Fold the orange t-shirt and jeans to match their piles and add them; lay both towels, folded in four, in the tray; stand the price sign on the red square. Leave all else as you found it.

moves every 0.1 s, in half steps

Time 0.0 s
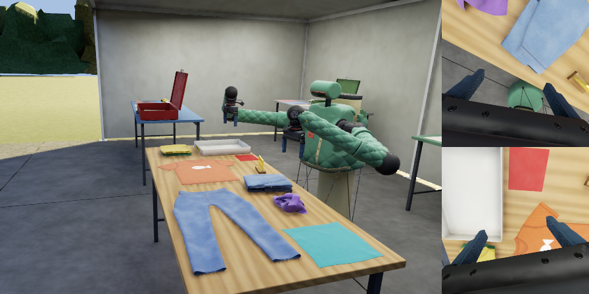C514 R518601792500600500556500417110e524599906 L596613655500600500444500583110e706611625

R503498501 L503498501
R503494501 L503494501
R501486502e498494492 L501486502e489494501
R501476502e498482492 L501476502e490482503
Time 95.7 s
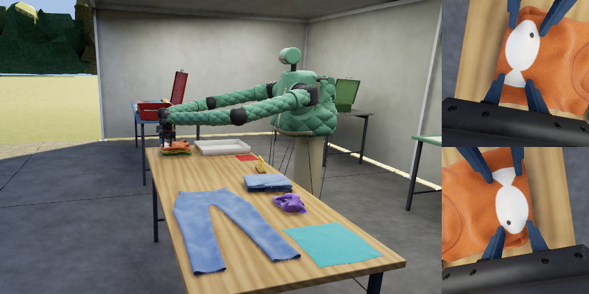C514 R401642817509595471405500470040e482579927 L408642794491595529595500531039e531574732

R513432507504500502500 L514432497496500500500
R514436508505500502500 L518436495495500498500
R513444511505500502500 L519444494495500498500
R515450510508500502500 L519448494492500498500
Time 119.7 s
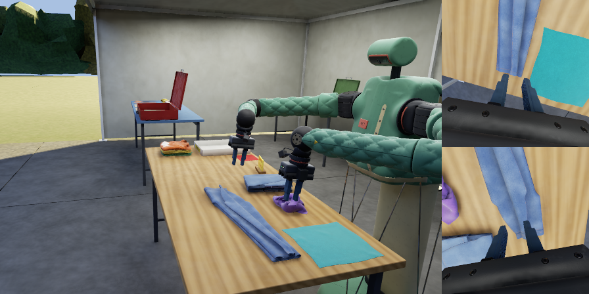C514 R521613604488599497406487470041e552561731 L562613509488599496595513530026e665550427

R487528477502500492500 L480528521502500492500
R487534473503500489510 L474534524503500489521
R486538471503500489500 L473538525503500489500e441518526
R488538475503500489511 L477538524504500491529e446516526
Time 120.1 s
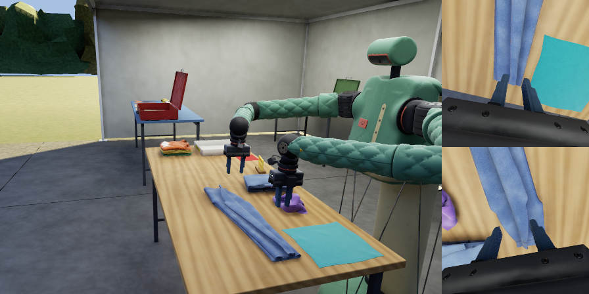C514 R518621598496600499405496469062e549565723 L556621513496600499595505530034e655553431

R491538475503500489500 L482538524504500491500
R493540479504500491511 L484542521503500489518
R492538482502500492500 L483540519503500489500
R494544485501500490510 L487542517503500489508
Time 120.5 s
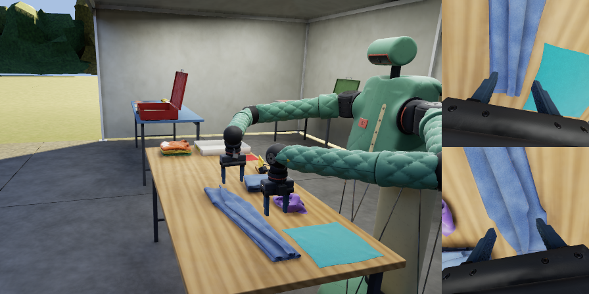C514 R516631593504600502405504470084e547569715 L552631518504600502595496530071e647557435

R496544489503500489500 L490542515503500489500
R496542493504500491506 L493542513502500492504
R500542496502500492500 L494544510503500494500e470522519
R502544499 L498544508502500495500
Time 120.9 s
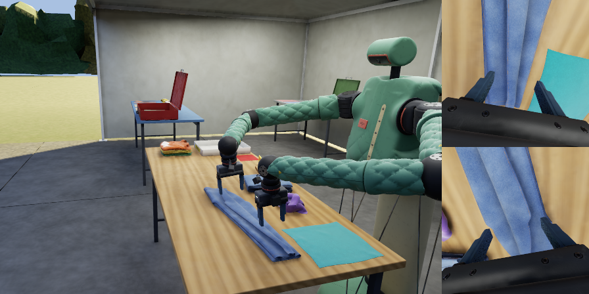C514 R515642591511599504405512470091e546575710 L550642520511599504595488530075e641562439

R501544502499500498500 L499542507
R501542502 L500544509
R502542503500500500500 L501544506
R501536502 L499536503
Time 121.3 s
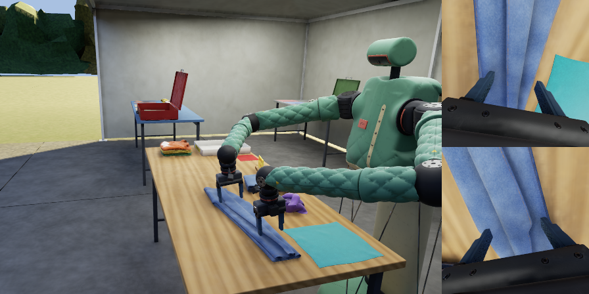C514 R515651591512599504405512470091e547580709 L550652521512599504595488530075e639567441

R501528502 L501526502
R503518501 L501516502
R503506501 L502508503
R503500501
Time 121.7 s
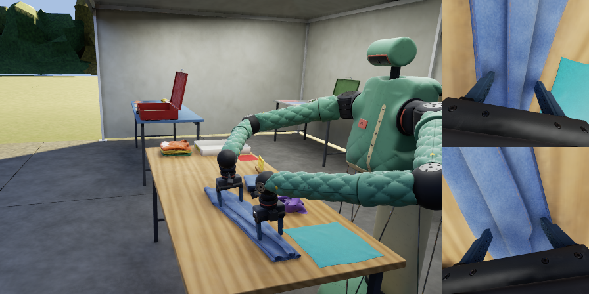C514 R515655591512599504405512470091e547582709 L550656521511599504595488530075e639569441

hold
L503496501
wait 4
R503496501
hold
hold
hold
R506496503 L504498502
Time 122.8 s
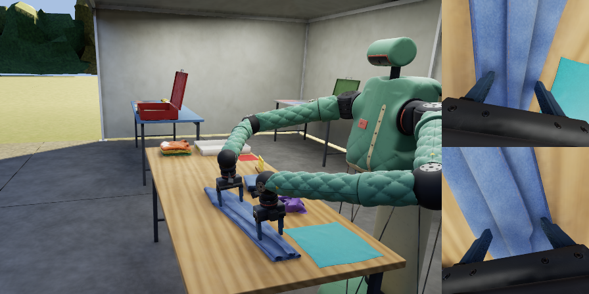C514 R515655591511599504405512470091e547582709 L550656521511599504595488530075e639569441

R512496505 L509498504
R520498507e499500498 L514496504
R526498509 L515496506
R526496510 L517498506
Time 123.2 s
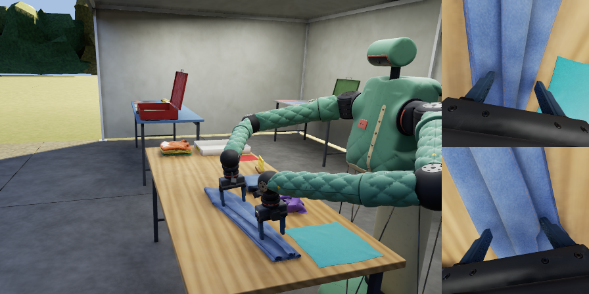C514 R518655592511599504405512470091e548581711 L552656521511599504595488530075e640569441

R526498510 L517498506e497500502
R526500510 L517498506
R526498510 L517496506
R526498510 L516498505
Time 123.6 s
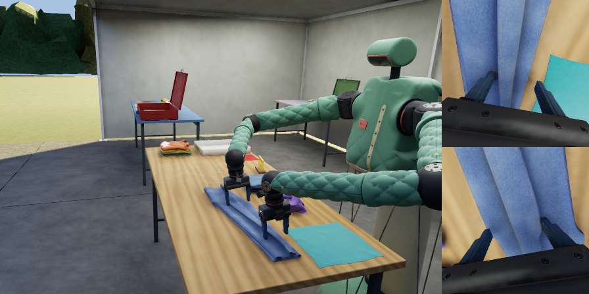C514 R524655594511599504405512470091e549582714 L556656523511599504595488530075e642569440

R527498508 L515498506
R525498507 L516498507
R520496507 L513496507
R516498507 L509496504
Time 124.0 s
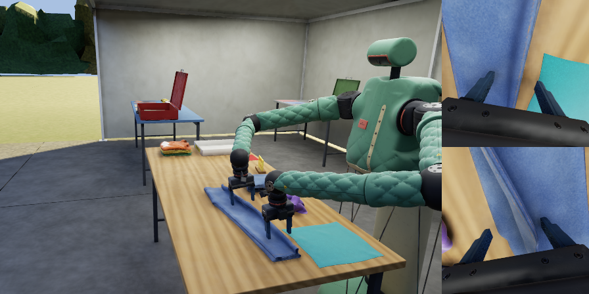C514 R529655596511599504405512470091e550582716 L559656524511599504595488530075e643569439

R512498505 L508498502
hold
hold
hold
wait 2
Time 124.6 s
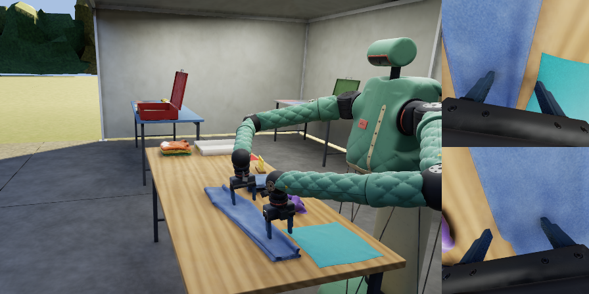C514 R531655596511599504405512470091e550582717 L560656524511599504595488530075e643569439

R503480501 L501480502
R503462501 L501462502
R501444502500504500500 L503444501500498500500
R500432500499506503495 L503430501498494501500e496472498
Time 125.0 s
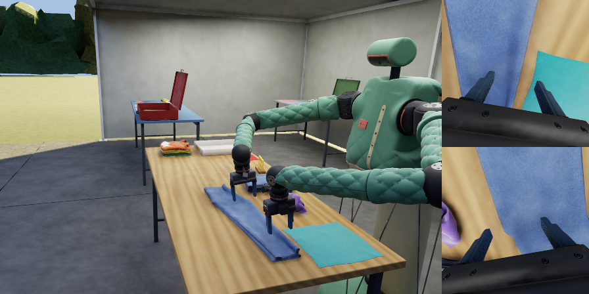C514 R531648596512599504405512471091e550579718 L560649524511599504595488530075e644566438

R497428495500512504500 L502428496498490504500e502468495
R492430486499518507491 L503430494497488506500e506476494
R484434477499520507500 L504434486497486506500e509476492
R478436469499520507500 L505436481498484505500
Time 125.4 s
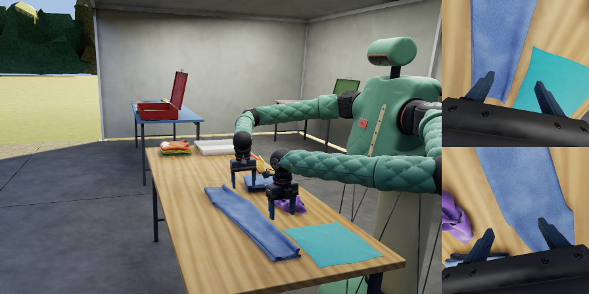C514 R529633593507600502402507482082e548573716 L560634522507600502592493539075e647559435

R474440462499520507500 L505438476498484505500
R468442456499522507495 L506440474497484506500
R468450456498518505500 L508448473497486506500
R471458457498516505500 L507458475498488505500
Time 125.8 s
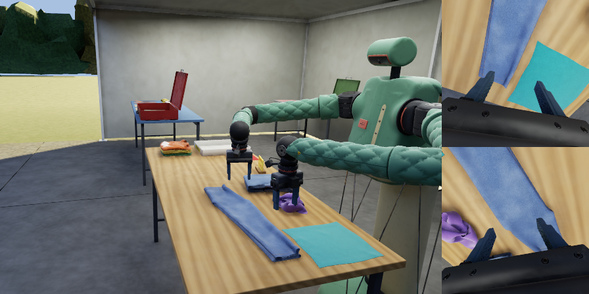C514 R522621583503600501400503497077e544568707 L561622516502600501587498550075e654554432

R477468467498512505500 L506468483498492504500
R483478478500508504500 L505476488497494502500
R491488489499504503500 L502486496
hold
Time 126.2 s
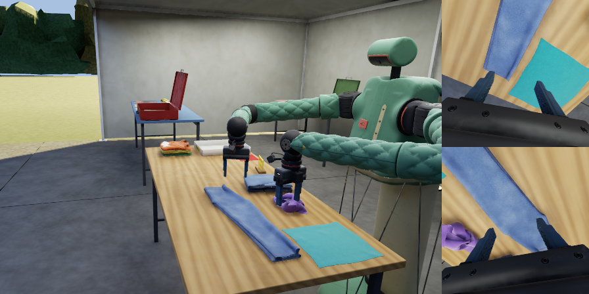C514 R518617577500600501400500504077e542566702 L562617513500600500584500554075e657552430

hold
hold
hold
R501498490502506499500 L504498502501494502500
R502498476502514499500 L506498506501486502500e493502504
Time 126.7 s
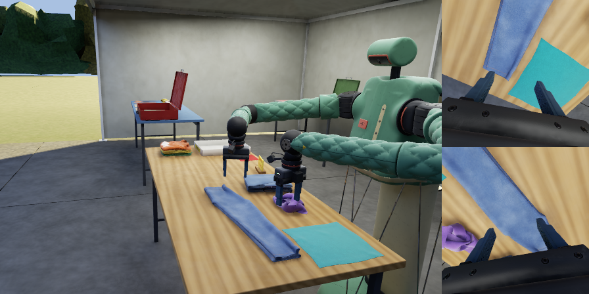C514 R518617576500600501400500506077e542566700 L562617513500600500583500555075e658552430

R505500460501522497500 L507500508502476503500e493502504
R506502450502526496500 L509502511500470504500e493506504
R506508450503528498500 L509506511500468504500e493514504
R507504448502530499500 L505504513500468504503e494508501
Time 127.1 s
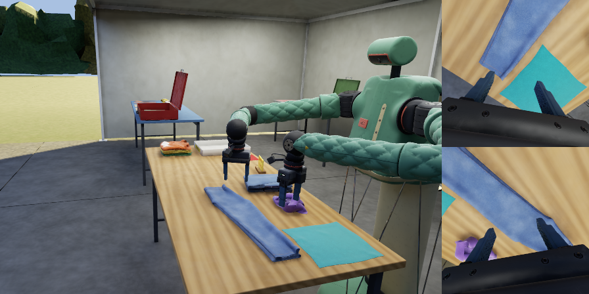C514 R518618566502600503403502525077e540567689 L563618514497600500570502572075e658552430

R510512453502530496500e494514437 L504510516500468504500
R510508453502530496500e496508436 L503508517500468504500
R512512452503530498500 L503512517502468503500
R515518453503528498500 L501516518503468505500
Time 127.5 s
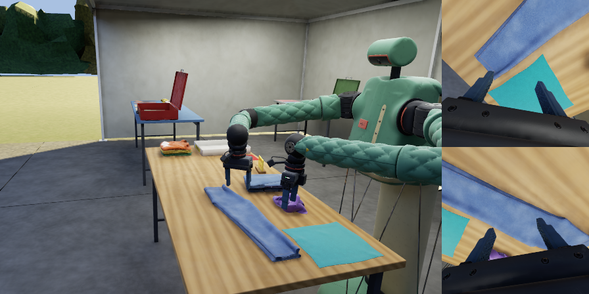C514 R521621555506600504411503546077e539569677 L564621517494600500550503587078e658554430

R511516455502528496500 L498516517501468506500
R512518456502530496503 L499518519500468504500
R513520458502530499500 L499520519500470504500
R515522457502528499500 L497522520500468504500
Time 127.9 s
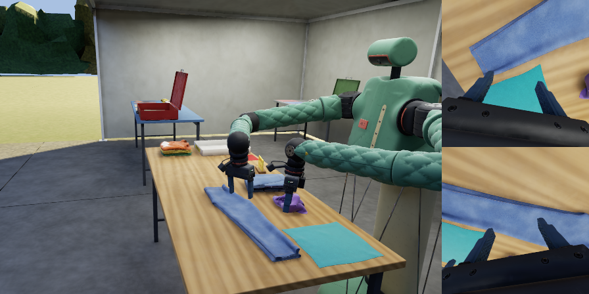C514 R523625546509599505422504563080e540572667 L563625520491600499530504595078e655558431

R515526457503530498500 L497526520500468504500
R516528459502530496500 L497526520500468504500
R516528459502528496500 L495528519501468506500e479520512
R516530459503528498500 L494532522503468505500
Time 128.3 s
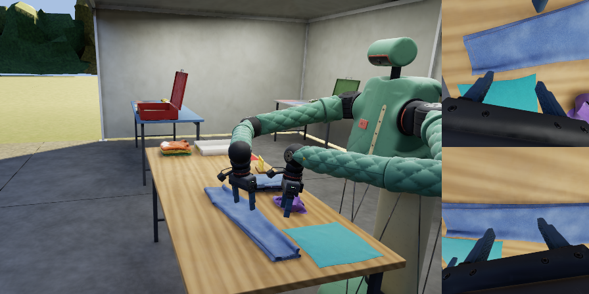C514 R526632535513599505441504580080e542577657 L562633525487599496502504600078e652562433

R521540463503530498500 L491540521503468505500
R527554466503532498500 L487554521503470505500
R532560471503528498500 L482560521503474505500
R529556479504522500500 L482556517502478503500
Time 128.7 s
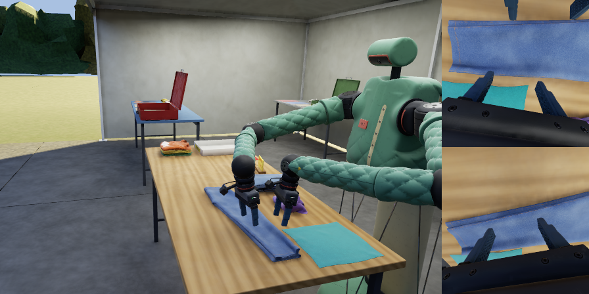C514 R531644527516599505461502592080e545584649 L559644529485599495480501598078e648569437

R526546485503518501500 L485546513502482503500e479532519
R516528491502512499500 L491530512502488503500e483518514
R510514497500506500500 L497514506499494503500
hold
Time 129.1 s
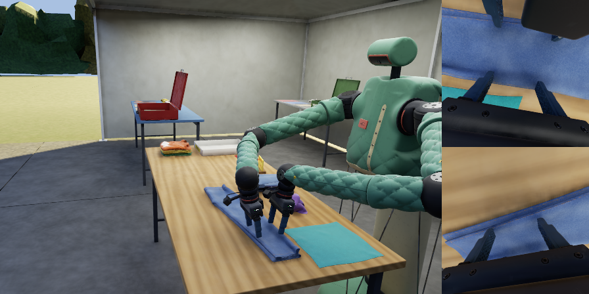C514 R535652524517598506470500595080e547588646 L556652530484598495470500595078e645573439

R502496503500500500500
hold
L499496503
hold
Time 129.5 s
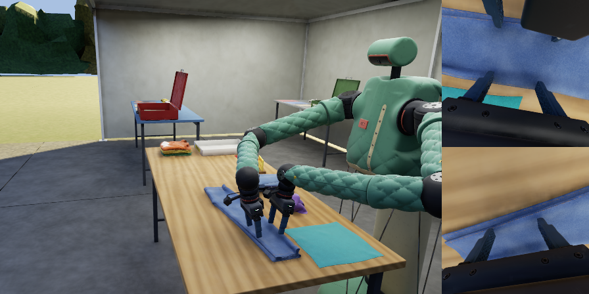C514 R535652524517598506470500595080e547588646 L556652531483598495470500595078e645574439

L500496504
L500496504
hold
hold
R503500501 L499500503
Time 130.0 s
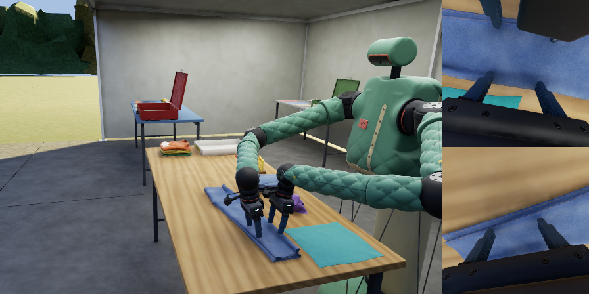C514 R535652524517598506470500595080e547588646 L556652531483598495470500595078e644574439

R503504501 L499504503
R504508502501500497500 L501508502499500503500
R505510504 L501510502
R505512504 L500512504499500503500
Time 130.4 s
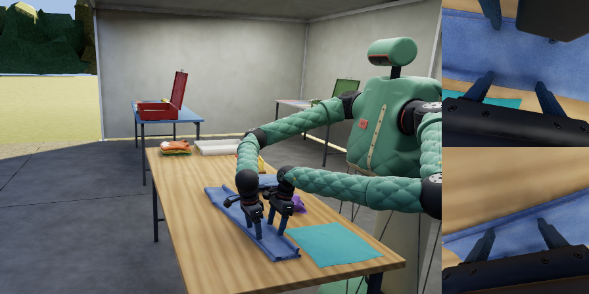C514 R536654524518598506470500595080e547590646 L555654531482598494470500595078e645575439

R503512505499500498500 L500512504
R502510503501500497500 L499510503499500503500
R504508502501500497500 L498508501
R504506502 L501506502
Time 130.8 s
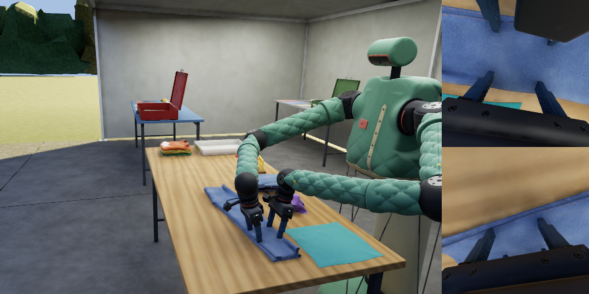C514 R536657524520598506470500595080e548591645 L555657531481598494470500595078e645576440

R502504503 L501504502
L501502502
hold
hold
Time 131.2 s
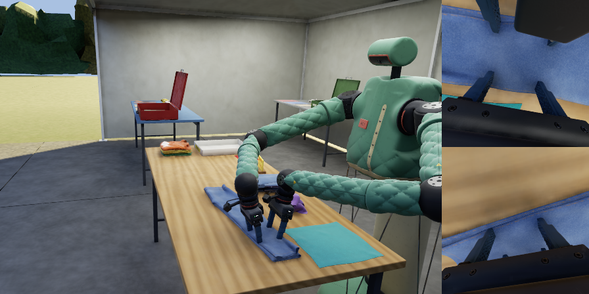C514 R536657524520598507470500595080e548591645 L555657531481598494470500595078e645577440

R501502506499500498493 L500502504498498501495
R500502509499500498490 L499502507498498501490
R501502511500500500490 L500502509500500500500
R500502509500500500490 L499502507500500500492
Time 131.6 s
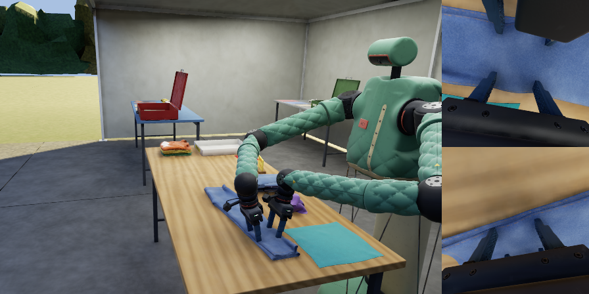C514 R536657526520598507470500595061e548591646 L555657532480598493470500595061e644577441

R500502509 L500502509
R500502509500500500494 L499502510500500500494
R499502510 L499502510
R499502510499500498494 L499502507500500500494
